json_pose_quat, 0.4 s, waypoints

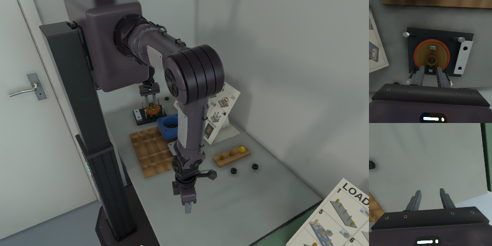R 66 -425 835, 0 0 -100, -41 -91 0, 48. L 283 258 815, 0 0 -100, -97 25 0, 30. Base. Camera -214 -849 1590, 43 66 -61, 83 -56 -2
{"right": {"position": [0.066, -0.425, 0.835], "rotation": [0.000, -0.978, 0.209, -0.001], "gripper": 0.048}, "left": {"position": [0.283, 0.258, 0.815], "rotation": [0.000, 0.613, -0.790, 0.001], "gripper": 0.030}, "base": [0.000, 0.000, 0.000]}

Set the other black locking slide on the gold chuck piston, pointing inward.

{"left": {"position": [0.286, 0.259, 0.851], "rotation": [0.004, 0.618, -0.786, 0.000]}, "base": [0.000, 0.000, -0.001]}
